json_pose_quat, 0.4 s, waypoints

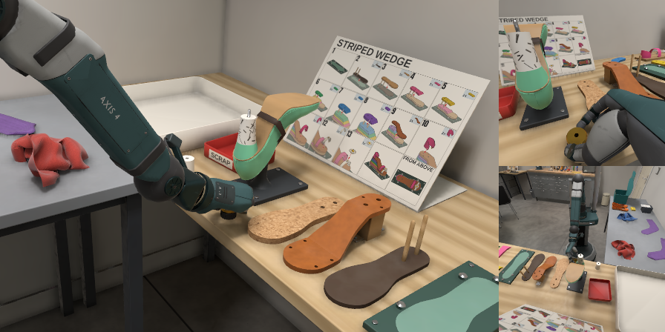R 680 -102 824, 58 40 -71, 56 -83 0, 17, tips 15 24 124, 16 67 125, 6 45 63. Camera -38 -565 1326, 77 46 -44, 54 -84 8
{"arm": {"position": [0.680, -0.102, 0.824], "rotation": [0.112, -0.883, -0.271, -0.365], "gripper": 0.017, "thumb": [0.015, 0.024, 0.124], "index": [0.016, 0.067, 0.125], "middle": [0.006, 0.045, 0.063]}}

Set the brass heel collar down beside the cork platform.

{"arm": {"position": [0.680, -0.103, 0.821], "rotation": [0.113, -0.883, -0.271, -0.366], "gripper": 0.016, "thumb": [0.015, 0.023, 0.124]}}
